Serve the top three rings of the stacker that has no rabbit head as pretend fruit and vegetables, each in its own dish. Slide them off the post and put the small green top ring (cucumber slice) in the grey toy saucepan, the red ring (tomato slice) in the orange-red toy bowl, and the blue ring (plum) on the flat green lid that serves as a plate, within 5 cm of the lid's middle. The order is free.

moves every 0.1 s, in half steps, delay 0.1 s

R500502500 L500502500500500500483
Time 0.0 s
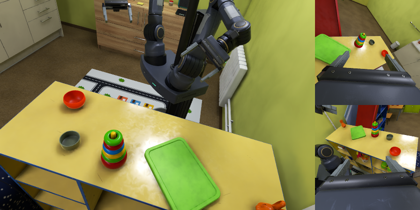C545 R463595478525555420404504473110e506554577 L543592389425549455435462566110e584558493

L494508495
L483514485498504498500
L465526469496508494500
L448540452493512493500
L439550443493516491500
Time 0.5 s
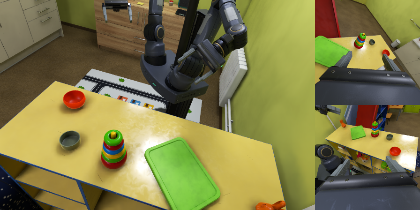C545 R463595478525555420404504473110e506554577 L537596384425550457437465570093e586556488

L437552439491520489500
L434552437489522489500
L434554437487522487500
L437552439487522487500
L435550441489524487500
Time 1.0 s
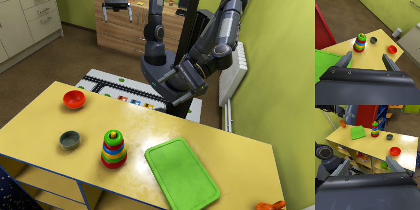C545 R463595478525555420404504473110e506554577 L519609367423555467449479583093e587550459

L433552439489524487500
L433552439487522487500
L433550439487522489500
L433546441489520489500
L435542445491518491500
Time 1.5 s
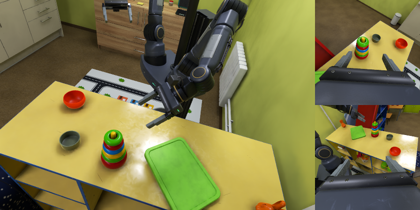C545 R463595478525555420404504473110e506554577 L501623351424561478467493594093e576552430

L440536451491514493500
L451526464494510495500
L468514477496506496500
L485506487
L496502496
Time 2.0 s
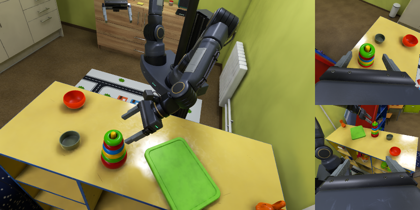C545 R463595478525555420404504473110e506554577 L488630340426565483477500597093e565558413

hold
L500500502
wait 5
L502502502
hold
hold
L500504500
L490514499
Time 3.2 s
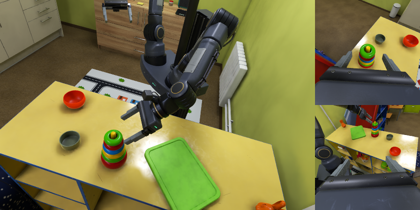C545 R463595478525555420404504473110e506554577 L488630340426565483477500597093e565558413

L476526496
L461538495
L457544494500500500488
L467536493
L482520496500500500465
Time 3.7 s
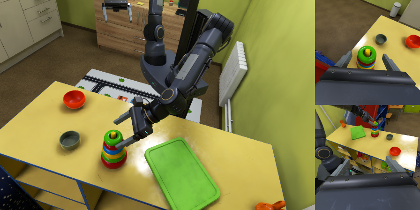C545 R463595478525555420404504473110e506554577 L480638339426565483477500597093e560562407

L492510499
L496506500
hold
hold
hold
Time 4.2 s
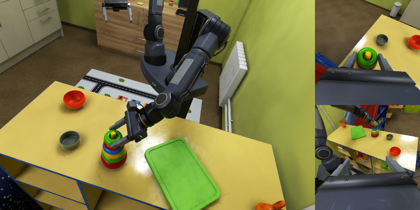C545 R463595478525555420404504473110e506554577 L477641338426565483477500597063e558564405

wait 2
L502484502
L502466502
L500444502
L496432502
L478438506500498500500
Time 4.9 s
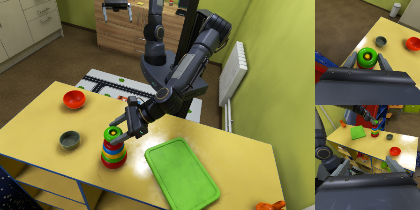C545 R463595478525555420404504473110e506554577 L477634338426565483477500597063e559562408

L457462512
L431490520498496502500
L414516525498496502500
L404538528500496502500
L408552526500494502500
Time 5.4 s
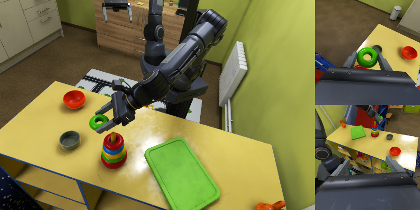C545 R463595478525555420404504473110e506554577 L463626342426564481475500597063e553561410

L414564525498494502500
L422570523498496502500
L430580522500496502500
L439582519498496502500
L451582516498496500500
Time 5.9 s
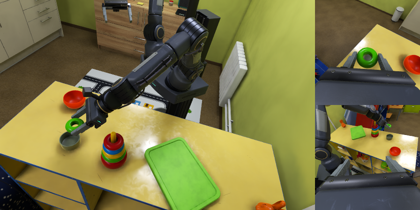C545 R463595478525555420404504473110e506554577 L440643348426563477471500596063e537569404

L469574509500496500500
L480562506
L490550503
L496534504
L500522502
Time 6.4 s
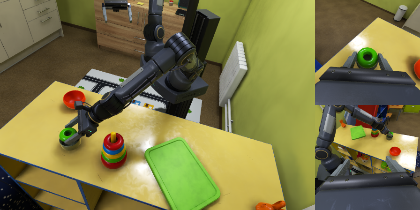C545 R463595478525555420404504473110e506554577 L431662351426563475468500595063e529580397

L502510502
hold
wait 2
L502500502500500500516
hold
L500502500
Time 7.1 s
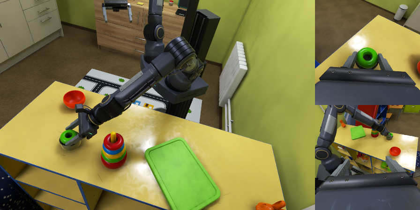C545 R463595478525555420404504473110e506554577 L431665351426563475468500595063e530582395

L500502500
hold
hold
hold
hold
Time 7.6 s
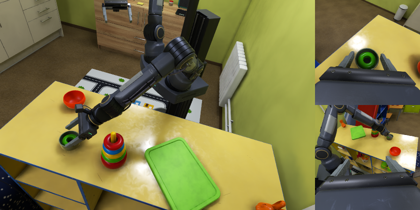C545 R463595478525555420404504473110e506554577 L431665351426563475468500595079e529582395

L502486500
L504466500500500500521
L512440501
L524420500500502500500e525450534
L540414497e541448533
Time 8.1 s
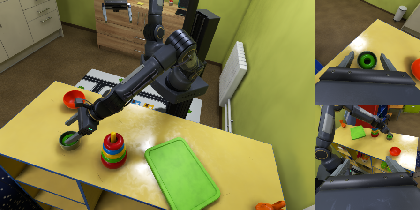C545 R463595478525555420404504473110e506554577 L432655351426563476469500595081e530577399

L554418493500502500500e547450532
L566428492500504500500
L575434490500504498500
L583448489500504498500
L587454489500504500500
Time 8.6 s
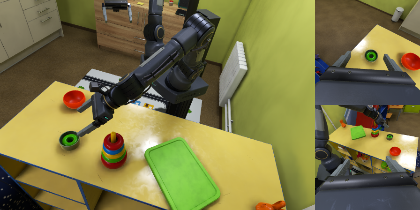C545 R463595478525555420404504473110e506554577 L449635349426563478471500596100e544564407

L593464486502504500500
L593474486502504498500
L597482484500504498500
L597492482500504498500
L587502483500504500500
